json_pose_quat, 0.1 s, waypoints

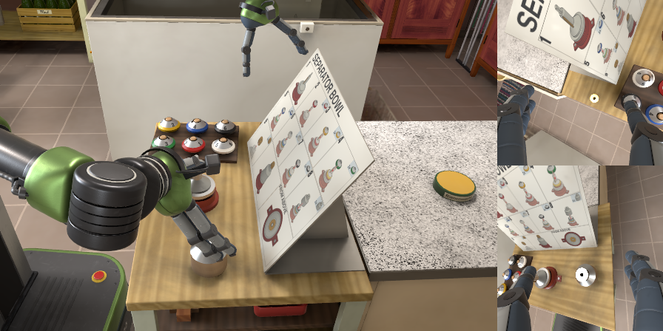R 586 -262 190, 49 43 -76, 26 -90 -34, 126, tips 0 -75 146, 12 74 147, -12 74 147. L 673 244 212, 38 -19 -91, -89 -35 -29, 126, tips 0 75 145, 12 -74 147, -12 -74 147. Base. Camera 647 -744 651, -2 79 -61, 100 6 4
{"right": {"position": [0.586, -0.262, 0.190], "rotation": [0.206, -0.934, -0.078, -0.282], "gripper": 0.126, "thumb": [0.000, -0.075, 0.146], "index": [0.012, 0.074, 0.147], "middle": [-0.012, 0.074, 0.147]}, "left": {"position": [0.673, 0.244, 0.212], "rotation": [0.033, -0.794, 0.569, -0.213], "gripper": 0.126, "thumb": [0.000, 0.075, 0.145], "index": [0.012, -0.074, 0.147], "middle": [-0.012, -0.074, 0.147]}, "base": [0.000, 0.000, 0.000]}

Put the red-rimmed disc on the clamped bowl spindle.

{"right": {"position": [0.577, -0.257, 0.184], "rotation": [0.205, -0.934, -0.079, -0.282], "thumb": [0.000, -0.072, 0.146], "index": [0.012, 0.071, 0.147], "middle": [-0.012, 0.071, 0.147]}, "left": {"position": [0.663, 0.238, 0.207], "rotation": [0.033, -0.794, 0.568, -0.213], "thumb": [0.000, 0.072, 0.145], "index": [0.012, -0.070, 0.147], "middle": [-0.012, -0.070, 0.147]}}
